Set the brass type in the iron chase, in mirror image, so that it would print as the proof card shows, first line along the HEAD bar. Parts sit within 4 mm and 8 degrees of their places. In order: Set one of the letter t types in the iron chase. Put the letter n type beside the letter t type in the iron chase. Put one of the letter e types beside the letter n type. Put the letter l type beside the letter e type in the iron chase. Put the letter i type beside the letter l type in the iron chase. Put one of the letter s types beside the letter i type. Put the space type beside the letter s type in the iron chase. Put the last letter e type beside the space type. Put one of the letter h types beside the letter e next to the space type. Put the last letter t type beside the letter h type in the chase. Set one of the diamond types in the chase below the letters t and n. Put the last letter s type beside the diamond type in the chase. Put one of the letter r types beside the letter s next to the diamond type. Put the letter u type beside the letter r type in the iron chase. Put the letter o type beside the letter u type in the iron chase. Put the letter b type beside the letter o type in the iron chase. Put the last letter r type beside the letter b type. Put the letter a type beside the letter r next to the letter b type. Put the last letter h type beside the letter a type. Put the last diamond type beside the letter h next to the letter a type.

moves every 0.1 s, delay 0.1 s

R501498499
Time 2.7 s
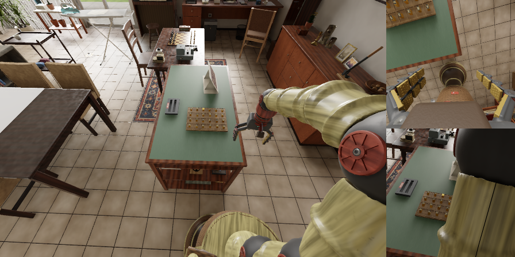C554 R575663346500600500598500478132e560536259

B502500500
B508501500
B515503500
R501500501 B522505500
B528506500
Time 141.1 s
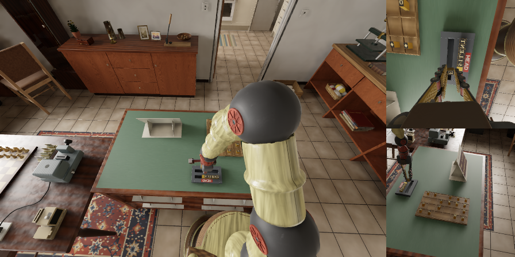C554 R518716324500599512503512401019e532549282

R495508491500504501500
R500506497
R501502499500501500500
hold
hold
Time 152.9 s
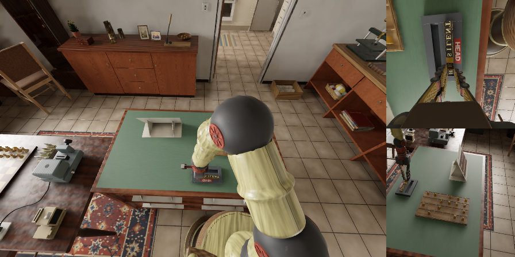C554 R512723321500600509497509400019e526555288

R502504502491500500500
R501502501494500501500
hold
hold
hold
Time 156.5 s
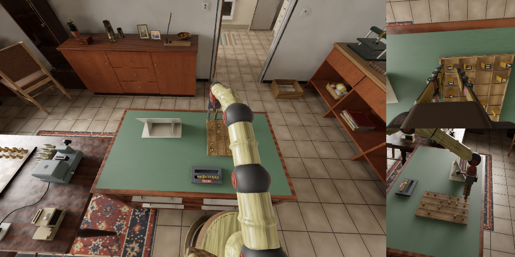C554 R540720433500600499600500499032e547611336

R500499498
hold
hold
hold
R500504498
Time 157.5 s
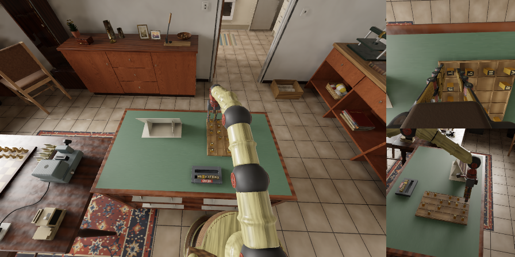C554 R540725434500600500600500499032e547613337

R500497498500500500483
hold
hold
R501498498
hold
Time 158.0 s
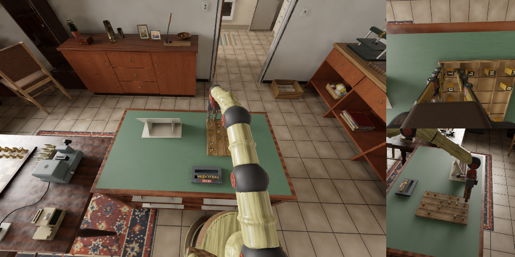C554 R540725434500600500600500499025e547614337

hold
hold
hold
R501498498500500500494
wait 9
R501490498
R500481497
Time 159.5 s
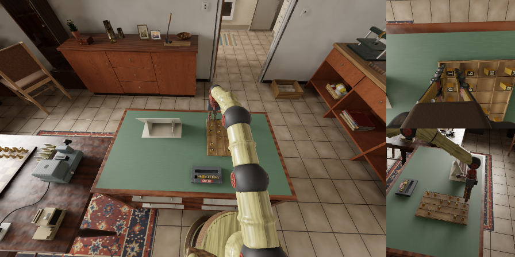C554 R540725434500600500600500499019e547613337

R499472493501502500500
R497471486500505500500
R493478471500511501500
R488488454500518502500
R484495443500522502500
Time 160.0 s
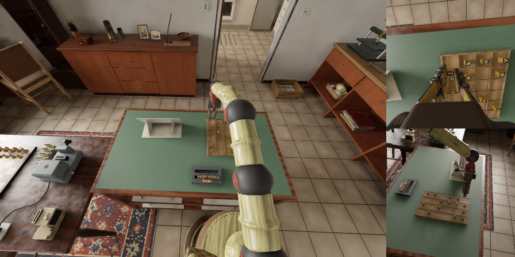C554 R537714425499600501599501487019e546593329

R483496439499523502500
R483499437499524502500
R483499438500524502500
R483498438500524502500
R483498438500525502500
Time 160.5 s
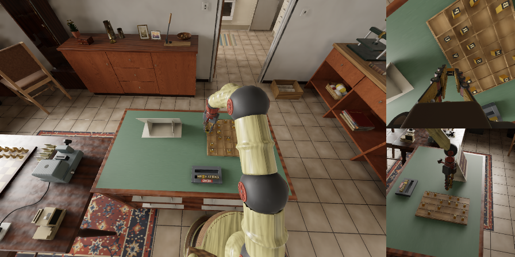C554 R528714393497600504584505446019e542570313

R483499438500525502500
R484499438500524501500
R483498438500524501500
R483498438500524501500
R483499438501524501500
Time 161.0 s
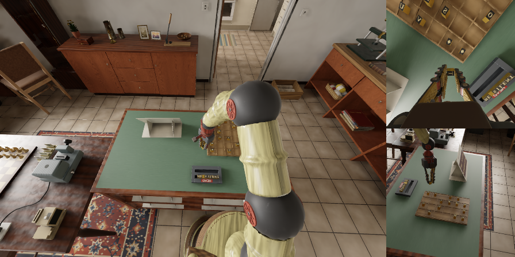C554 R519714360497600508550508414019e536557297

R484499438501524501500
R484499440501524501500
R484499443501523501500e483490478
R487501451501520501500e484494483
R490504461500516501500
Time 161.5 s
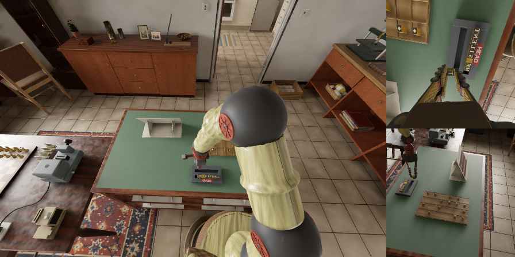C554 R511715329500599512509512401019e528550283

R495507476499510501500
R498508491
R501506498500501500500
R501503499
hold
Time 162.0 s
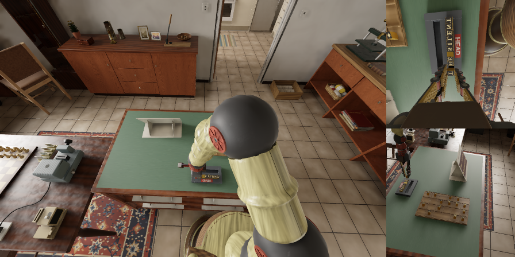C554 R509719321501599512497512401019e526553281

hold
hold
hold
hold
hold
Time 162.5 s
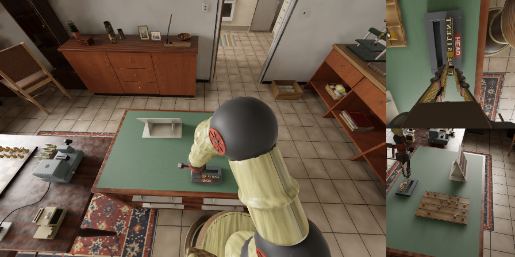C554 R508719321501599512497512401019e526553282

hold
R501499500
hold
hold
hold
hold
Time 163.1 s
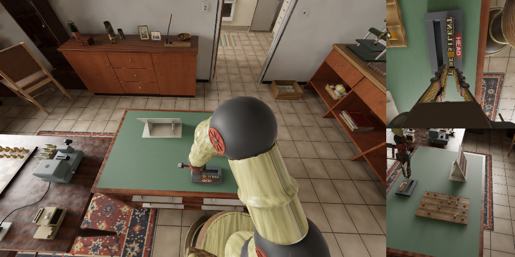C554 R509720321501599512497512401019e526553282

R500500498
R501503498
R501504499
R501504499
R502503499
R503503499
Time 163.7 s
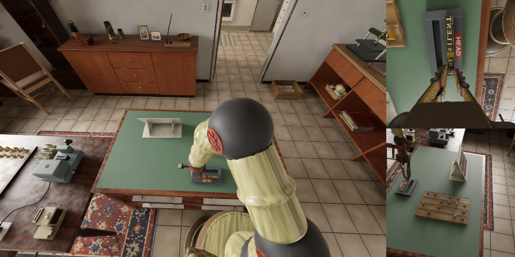C554 R509722321501599512497512401019e525555283

R502503499
R501503498
R501502498
R500501498499500500500
R501500499495500500500
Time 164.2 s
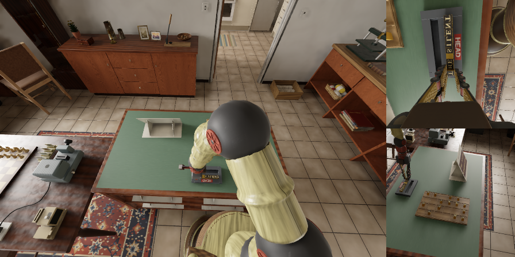C554 R509724321501599512497512401019e525557284

R502501501492500500500
R502503502491500500500
R500502501494500501500
hold
hold
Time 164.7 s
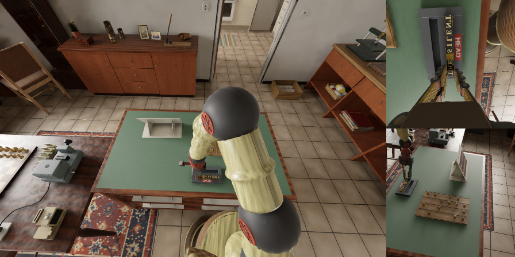C554 R509725321500600500497500400019e524557293

hold
hold
R501499499500500500510
R501499499500500500507
hold
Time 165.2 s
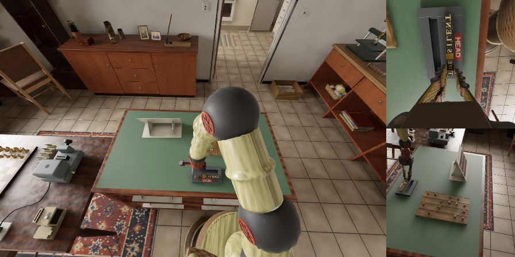C554 R509725322500600500497500400019e524557293

hold
hold
hold
hold
hold
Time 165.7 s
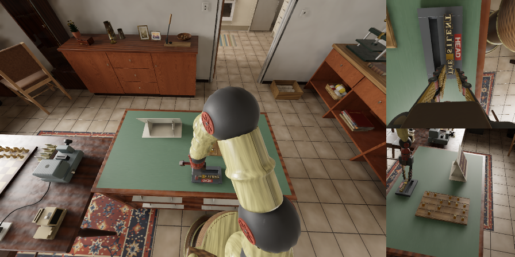C554 R509726322500600500497500400027e524557293

R501490499500500500505
R502482501500498500500
R506479511500491500500
R513482523500481500500
R520488540500469500500
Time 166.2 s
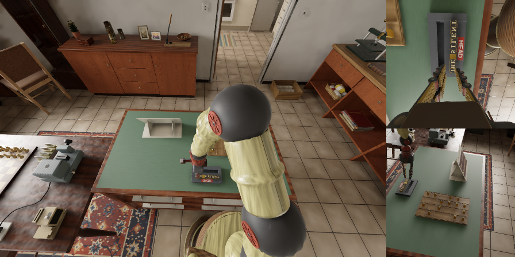C554 R512718327500600500512500401030e529553291

R526496551500459500500
R529500556500454500500
R529500558500453500500
R529500557501453499500
R529500556501453499500
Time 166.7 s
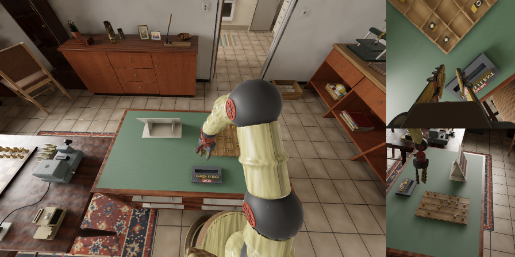C554 R526718357499600499581500441032e539560303

R528500555501454500500
R527501551501458500500
R520503536501470499500
R511504521501482499500
R504504507502491500500
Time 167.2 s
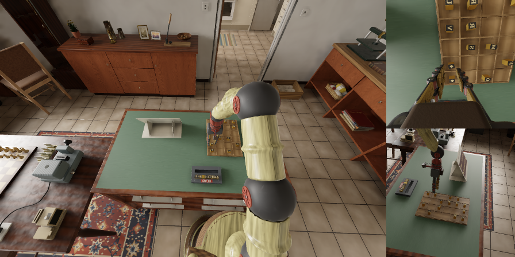C554 R537720379500600499600500502032e545569313

R501501501
hold
R501499499
hold
hold
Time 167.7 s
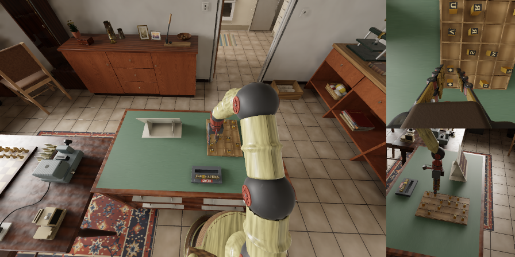C554 R537721380500600500600500504032e546570314

R500503499
R500509498
R500511498
R501508499
hold
